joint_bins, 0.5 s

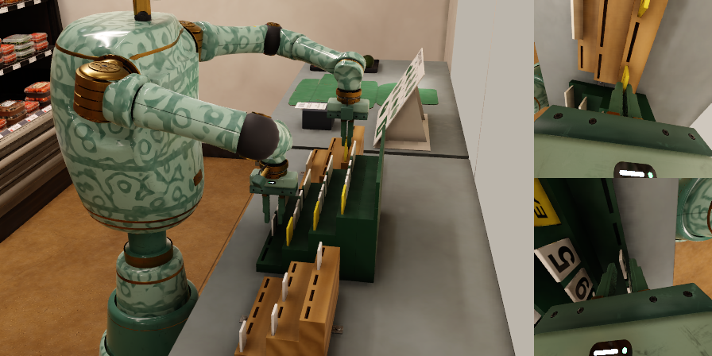R joints 82 5 -111 100 -130 85 -15, 329 30 62, 0 -1 -100, -100 0 0, 24. L joints 85 58 -91 94 -125 98 -83, 477 343 161, -1 0 -100, 100 0 -1, 4. Torso joints 416. Base. Camera 610 -1361 778, -19 90 -39, 98 20 -1

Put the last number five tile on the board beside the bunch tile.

152 153 137 160 141 139 122 55 153 124 131 152 127 160 140 0 128 128 128 128
